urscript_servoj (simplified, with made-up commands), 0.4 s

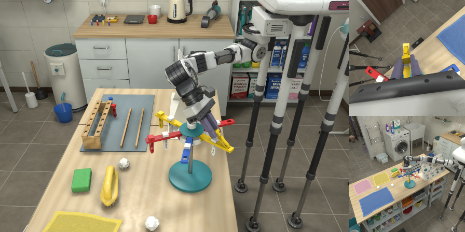R joints -28 91 -64 54 -71 94 -58, 524 597 1134, -51 34 -79, 57 82 -2, 19. Torso joints 685. Base. Camera 694 1378 1741, -4 -82 -57, -100 6 -1
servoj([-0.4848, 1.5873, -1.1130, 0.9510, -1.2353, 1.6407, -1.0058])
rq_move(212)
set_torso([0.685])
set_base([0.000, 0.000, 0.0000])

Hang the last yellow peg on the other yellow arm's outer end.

servoj([-0.4947, 1.6246, -1.1026, 0.9079, -1.2257, 1.6677, -1.0129])
rq_move(255)
set_base([0.000, 0.000, -0.0002])
